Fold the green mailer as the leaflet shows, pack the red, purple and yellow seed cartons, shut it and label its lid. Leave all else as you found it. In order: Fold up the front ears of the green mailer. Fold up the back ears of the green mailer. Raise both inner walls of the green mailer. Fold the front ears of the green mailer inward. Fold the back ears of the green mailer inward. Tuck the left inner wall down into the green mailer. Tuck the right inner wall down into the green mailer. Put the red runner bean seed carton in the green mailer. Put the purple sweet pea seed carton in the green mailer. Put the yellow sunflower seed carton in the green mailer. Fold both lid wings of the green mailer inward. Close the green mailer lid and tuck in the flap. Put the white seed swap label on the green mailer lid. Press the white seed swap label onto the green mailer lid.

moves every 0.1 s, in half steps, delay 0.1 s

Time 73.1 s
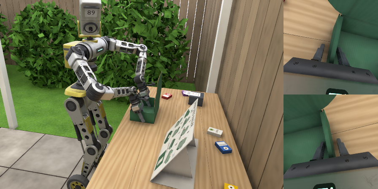C523 R514681568543590492481500402040e446613520 L526681628543590491480500402040e504591693

R486432502507500539500 L488432505508500538500
R482412504510500547500 L486412502510500547500
R479406503510500547540 L486410506510502547500
R470414498506492532540e520474505 L504442531506510532500e494464524
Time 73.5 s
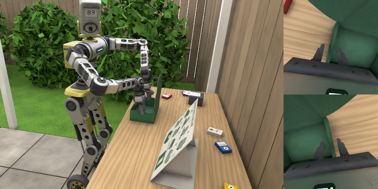C523 R511663568513599497481500402051e452604520 L523664630514599498480501402040e505579695

R456426493502486514540e491462478 L528482559503520517500e489484539
R441426488499482506530e475452460 L542502577503526508500
R435414483498480504500e470454462 L547506584504530506540
R429410482499476506500e464458464 L550506588504528506540
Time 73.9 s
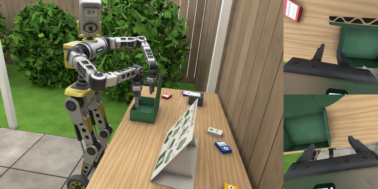C523 R499646566507600499493499400110e448595513 L531662645504600499462501407052e502577705

R429408482499476506500 L550506588502526505540
R429410482499476506500 L551508584502524505529
R429410482499474506500 L555508582503520504500
R429408482501476507500e463448477 L561508574502514501500
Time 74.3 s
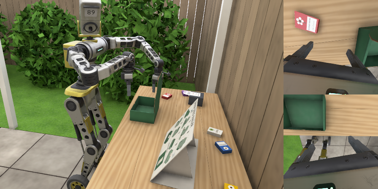C523 R484626562504600499512499401110e439586506 L543663664500600500447500416109e498579713

R430408483501478507500e460440477 L565510562500508500500e497506501
R434416484500480504500e460440482 L568510548500504500500e510516480
R440426485500484504500e460450486 L568510534
R454440488e471464492 L556510522
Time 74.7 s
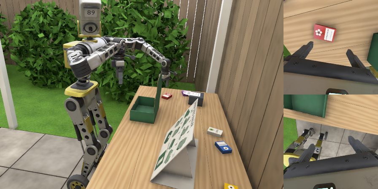C523 R470607559501600500527500404110e430574502 L557665675499600500443499418109e500583709

R466458492 L544508511
R482476495 L525504504
R495494497499498502500
R500500500
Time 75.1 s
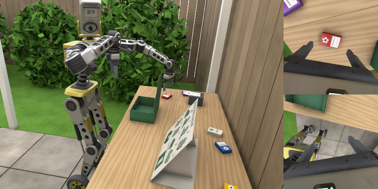C523 R465601558500600500528500404110e428571502 L563666677500600500443500418109e502586704

hold
hold
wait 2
R498498499 L497500501
hold
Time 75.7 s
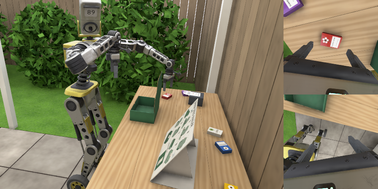C523 R465601558500600500528500404110e428571502 L563666677500600500443500418109e502585704

R500500500
hold
hold
L501526498
L501554498
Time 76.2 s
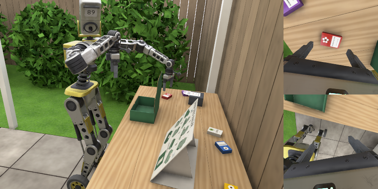C523 R465601558500600500528500404110e428571502 L563667677500600500443500418109e502587704

L501566498
L500562500
L500550500
L500538500
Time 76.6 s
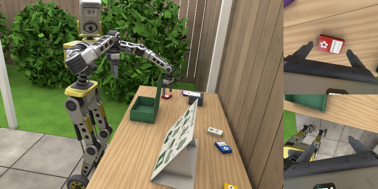C523 R465601558500600500528500404110e428571502 L563681677500600500443500418109e502596698

L500524500
L500512500
hold
hold
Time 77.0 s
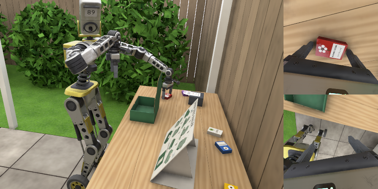C523 R465601558500600500528500404110e428571502 L563685676500600500443500418109e502598697

L500500500500498500460
L500500500500498500460
L500500500500500500460
L500500500500500500490
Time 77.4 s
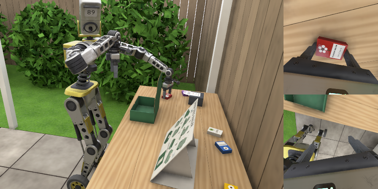C523 R465601558500600500528500404110e428571502 L563685676500600500444500417082e502598697

L500500500500500500490
L500500500500500500490
L500498500
L500488500
L500474500
L500452500
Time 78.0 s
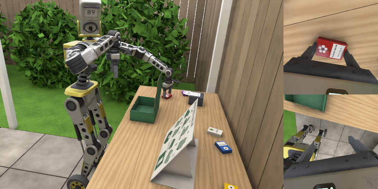C523 R465601558500600500528500404110e428571502 L563683677500600500444500417082e502596698

L500436500e506454523
L502438501
L500452500
L498474499
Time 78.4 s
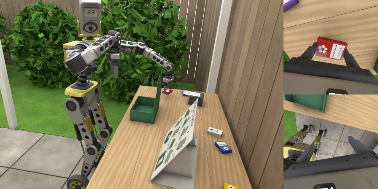C523 R465601558500600500528500404110e428571502 L563671677500600500444500417082e502588703

hold
hold
hold
L463492493500512500500
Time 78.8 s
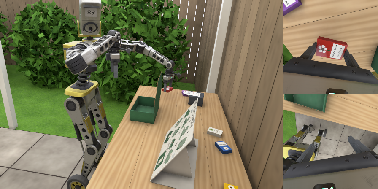C523 R465601558500600500528500404110e428571502 L563669676500600500444500417082e502587704

L425482484500524500500
L399476478500530500500
L384476472499532502500e470464563
L378476472499536502500e469468552
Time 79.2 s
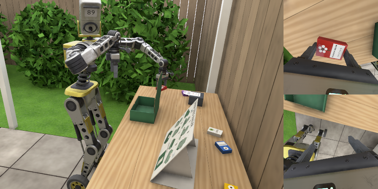C523 R465601558500600500528500404110e428571502 L543664672501600500428500431082e496580718

L379474470501540503500e471476544
L387478454501542503500e486484520
Re500498500 L403484431499542502500e506488488
L434490406502542501500e534496446
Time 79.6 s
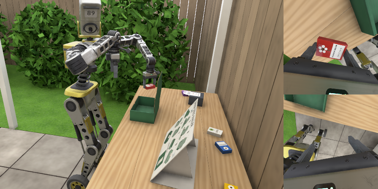C523 R465601558500600500528500404110e428571502 L519660661500600500410500456082e493576722

L464498385500544500500e551498409
L485506376499544502500
L495504372499542502500
L495506374500538500500
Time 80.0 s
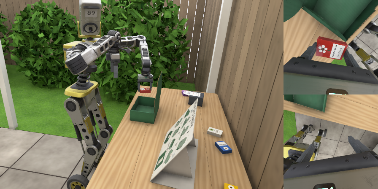C523 R465601558500600500528500404110e428571502 L514660635499600501401499487082e503577700

L495506374498536499500e521514383
L497506373498534499500e507514385
L497506373498532499500e499520383
L496506375498524499500e488522382
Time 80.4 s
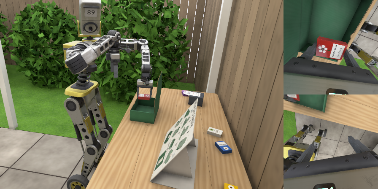C523 R465601558500600500528500404110e428571502 L513661607499600500401499514082e506581674

L497504377498514499500e477520381
L499504387
L499510405
L501536445
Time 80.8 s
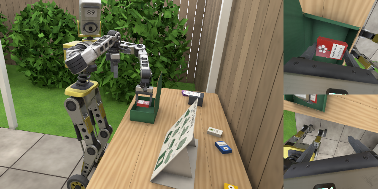C523 R465601558500600500528500404110e428571502 L512663582499600500402499520082e499586650

L502564483
L504576502
R500500500 L503572504
L502556501
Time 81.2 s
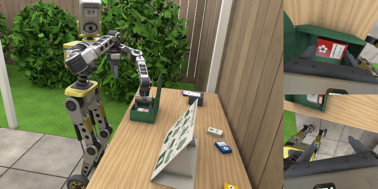C523 R465601558500600500528500404110e428571502 L512678580499600500402499520082e495596645

L502536501
L502522501
L500512500
L500506500
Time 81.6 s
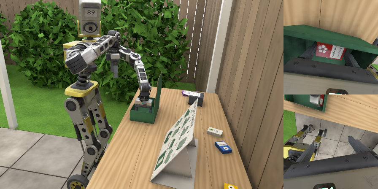C523 R465601558500600500528500404110e428571502 L512684580500600500402500520082e493600644

L500502500500500500520
hold
hold
hold
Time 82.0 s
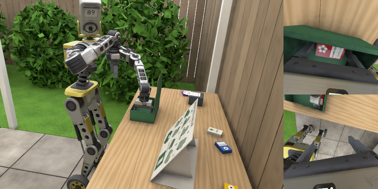C523 R465601558500600500528500404110e428571502 L512684580500600500402500520102e493600644

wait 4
L500480500e508480502
L500460500
L499444502
L496436503500500500468
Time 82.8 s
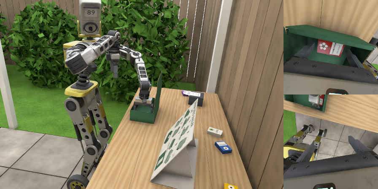C523 R465601558500600500528500404110e428571502 L512676580500600500402500520102e496595645

L492428503
L489428508
L495454540501486498500e525456544
L503482578502472496500e531462576
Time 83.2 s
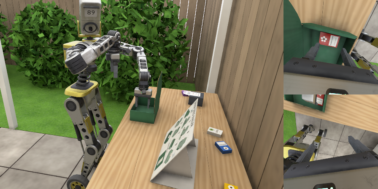C523 R465601558500600500528500404110e428571502 L510662584501600500401501516070e500585652

L507494605500464496500e532472599
L509496619500460496500e526470612
L507496627500456496500e516474614
L507494627498452495500e506476617
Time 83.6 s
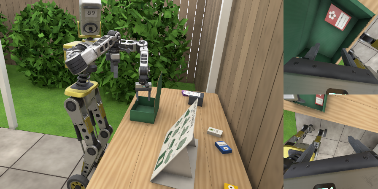C523 R465601558500600500528500404110e428571502 L512661609505600500401505486070e506578676

L509494628496448494500e495478616
L510494626496448494500e484480615
L508494625496446494500
L510494626497444492540
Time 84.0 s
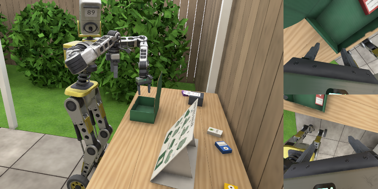C523 R465601558500600500528500404110e428571502 L514660637511599500415509448070e503574702

L514496626496444491500
L522498624493446492500e440498609
L540500615492446494500e439498593
L561502605492448494500
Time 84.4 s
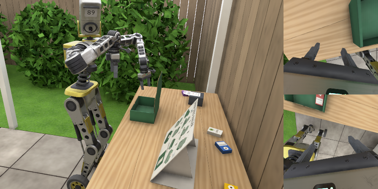C523 R465601558500600500528500404110e428571502 L519659664517599500444509417100e490574726

L583508594493450492500
L594510584493450492500
L601510578492454494500
L603510575492458494500
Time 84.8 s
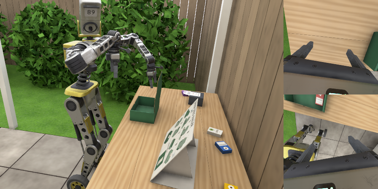C523 R465601558500600500528500404110e428571502 L539661683521598501479505402110e485577732

L602510574492462494500e512506486
L600510573492466494500e522508478
L595508569494478495500
L585508561497490496500
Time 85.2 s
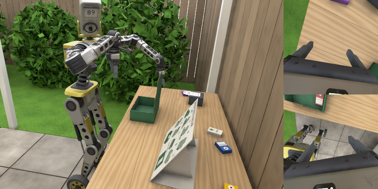C523 R465601558500600500528500404110e428571502 L561663699525597501504500400110e489580728

L566506547
L547504531
L526502515
hold
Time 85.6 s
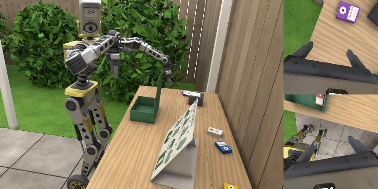C523 R465601558500600500528500404110e428571502 L572664707525597501505500400110e493584722

hold
hold
B501500500
B509500500
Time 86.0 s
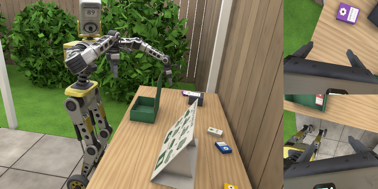C523 R465601558500600500528500404110e428571502 L572664707526597501505500400110e493584722

B523500500
B538500500
B549500500
B554500500
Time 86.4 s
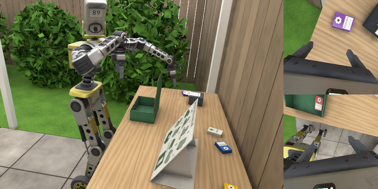C523 R479601554500600500528500404110e442571498 L586664704526597501505500400110e507583719

B552500501
B545500501
B533500500
B518500500
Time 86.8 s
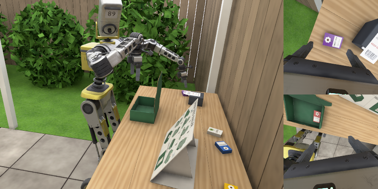C523 R500601549499600500529500404110e462571493 L606664699525597501505500400110e527584714

hold
hold
hold
hold
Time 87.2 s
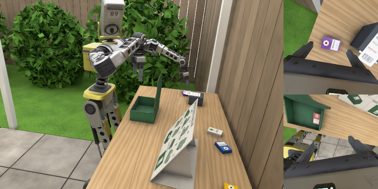C523 R500601549500600500529500404110e463571493 L606664699526597501505500400110e528584714

hold
hold
hold
L498534495500502500500
L496568489500504500500
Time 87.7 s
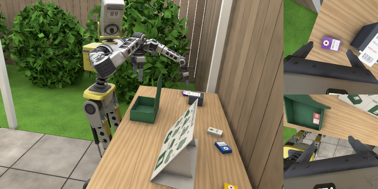C523 R500601549500600500529500404110e463571493 L607665699526597501505500400110e528585713

L500574491501504498500
L506562496
L506550501
L504538500
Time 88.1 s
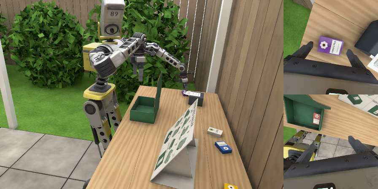C523 R500601549500600500529500404110e463571493 L607680697526597501503500400110e530594708

L503522499500500500500
L503510499
hold
L499502502
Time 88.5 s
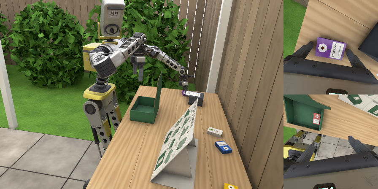C523 R500601549500600500529500404110e463571493 L608684697526597501503500400110e531596705

L500500500500500500460
L500500500500500500460
L500500500500500500460
L500500500500500500460
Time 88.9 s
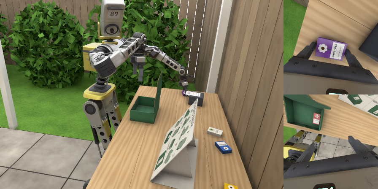C523 R500601549500600500529500404110e463571493 L608684697526597501503500400082e531597705

L500500500500500500490
L500500500500500500490
L500498500500500500490
L500488500
L500474500
L497454501e496460521
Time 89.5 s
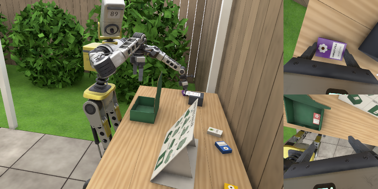C523 R500601549500600500529500404110e463571493 L608683697526597501503500400082e530595707

L494436499e491454531
L493438501e490460529
L493452501
L496474500
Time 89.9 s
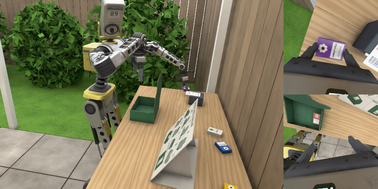C523 R500601549500600500529500404110e463571493 L606670698526596501503500400082e528586713

hold
hold
L468490488
L432478475
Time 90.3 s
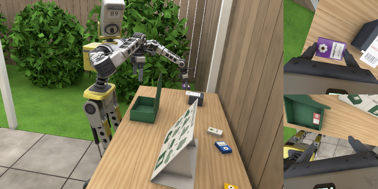C523 R500601549500600500529500404110e463571493 L605668697526597501503500400082e526584716

L409470467
L396468463
L389466462
L389466462499502502500
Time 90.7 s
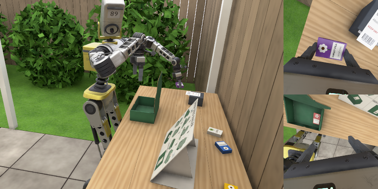C523 R500601549500600500529500404110e463571493 L584662690527596501503500400082e515578729

Re500500500 L388466459500512504500e450488537
L388466459504524506500
L388468459505538507500
L388468459504548509500
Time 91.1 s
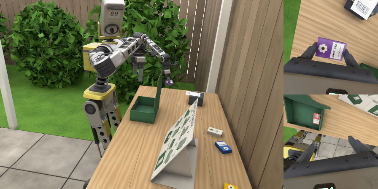C523 R500601549500600500529500404110e463571493 L560654681524597499490502401082e504577736

L387466458502554510500
L391466458503558508500
L416468457503562508500
L445472450501566507500
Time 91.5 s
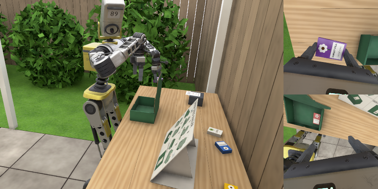C523 R500601549500600500529500404110e463571493 L537646672517598493451502413082e497578740

L461484422499568506500e558476469
L466498395498568504500
L460514381496566503500
L447528379495564502500
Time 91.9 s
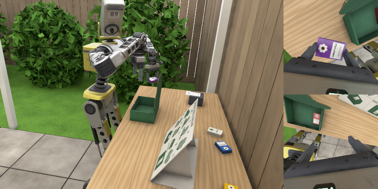C523 R500601549500600500529500404110e463571493 L528644653508599486414500448082e515573727

L442534390493562501500e595500393
L444536398491560500500
L466536395489556499500
L488534386489550499500
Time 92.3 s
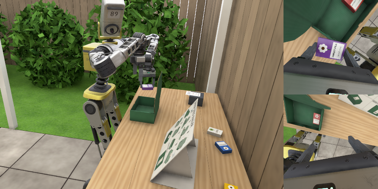C523 R500601549500600500529500404110e463571493 L516652629500598479400498493082e534575704

L500534381492538498500
L502534382493528496500e529526380
L502532394495516497500
L502532411
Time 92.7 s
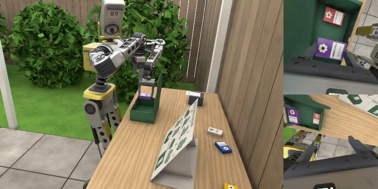C523 R500601549500600500529500404110e463571493 L515659604495597475402500520082e541581678

L501550449
L504568484
L504576500
L502572501e494542490
